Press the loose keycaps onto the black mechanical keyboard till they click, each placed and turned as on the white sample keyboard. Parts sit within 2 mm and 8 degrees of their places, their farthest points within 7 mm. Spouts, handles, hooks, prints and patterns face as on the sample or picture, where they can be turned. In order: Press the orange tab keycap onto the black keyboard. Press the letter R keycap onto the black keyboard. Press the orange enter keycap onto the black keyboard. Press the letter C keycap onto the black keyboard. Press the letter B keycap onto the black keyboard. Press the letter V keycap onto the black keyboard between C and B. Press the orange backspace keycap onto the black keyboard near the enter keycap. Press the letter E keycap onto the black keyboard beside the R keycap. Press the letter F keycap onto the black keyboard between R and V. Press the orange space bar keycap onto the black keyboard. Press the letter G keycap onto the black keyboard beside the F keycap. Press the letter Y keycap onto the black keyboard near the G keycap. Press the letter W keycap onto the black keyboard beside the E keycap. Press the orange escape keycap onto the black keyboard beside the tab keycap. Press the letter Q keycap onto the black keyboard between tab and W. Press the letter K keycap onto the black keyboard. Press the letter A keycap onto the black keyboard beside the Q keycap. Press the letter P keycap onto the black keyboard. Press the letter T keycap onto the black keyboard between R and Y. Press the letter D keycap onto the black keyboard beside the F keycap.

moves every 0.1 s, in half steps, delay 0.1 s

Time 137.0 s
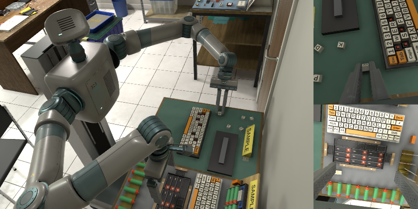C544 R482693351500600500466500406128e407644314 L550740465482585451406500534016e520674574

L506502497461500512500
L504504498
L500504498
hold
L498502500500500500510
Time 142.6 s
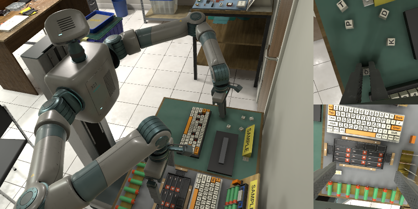C544 R482693351500600500466500406128e407644314 L554742464510599496453501412014e529657548

L498480500498518500500
L496476500500538500500
L496472498500560500500
L492470499500578500500
L488466501500588500500e497488508
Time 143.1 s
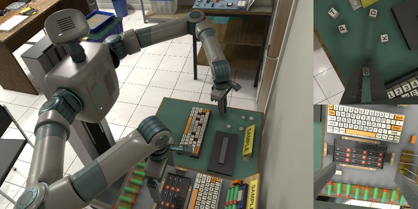C544 R482693351500600500466500406128e407644314 L553739463509599494438500421014e529656549

L482464502500592500500
L472464501500592500500
L464468500500594500500
L454474501500594500500
L448480502500594500500e498496504
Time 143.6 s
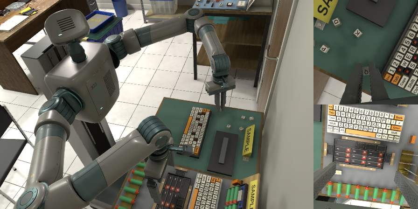C544 R482693351500600500466500406128e407644314 L549732463502599490402500481014e528653552

L444486502500594500500
L442492503500594500500
L446496504500594502500
L448500504500592502500
L454500503500592500500e503504490
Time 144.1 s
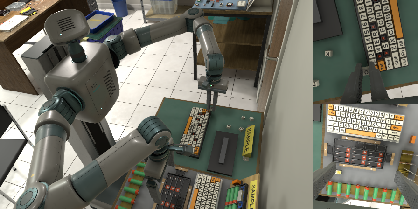C544 R482693351500600500466500406128e407644314 L538730463495599491412500547014e528654554

L456502503500594500500
L460504504500594500500
L464506504500594500500
L470508505500594500500
L476510505500594500500e506508479
